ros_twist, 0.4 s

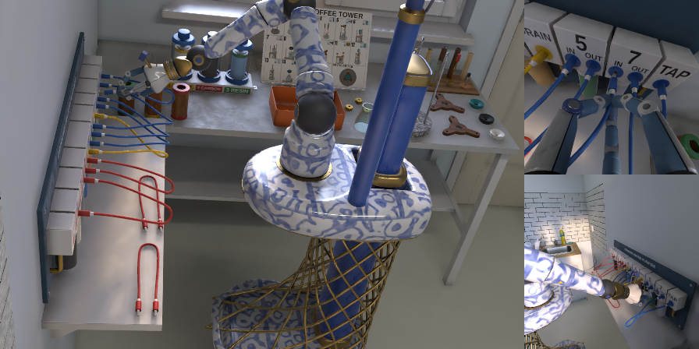R 574 -266 187, 87 6 -49, -9 -96 -26, 0, tips 0 -9 145, 5 5 145, -6 3 143. Base. Camera 508 1519 1253, -17 -79 -59, -98 11 14

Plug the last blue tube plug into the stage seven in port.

twist: {linear: {x: -0.043, y: 0.003, z: -0.005}, angular: {x: 0.00, y: 0.00, z: -0.12}}
gripper: {position: 0.008}
thumb: {thumb_x: 0.000, thumb_y: 0.000, thumb_z: 0.000}
index: {index_x: 0.000, index_y: 0.000, index_z: 0.000}
middle: {middle_x: 0.000, middle_y: 0.000, middle_z: 0.000}
cmd_vel: {linear: {x: 0.000, y: 0.000}, angular: {z: 0.000}}
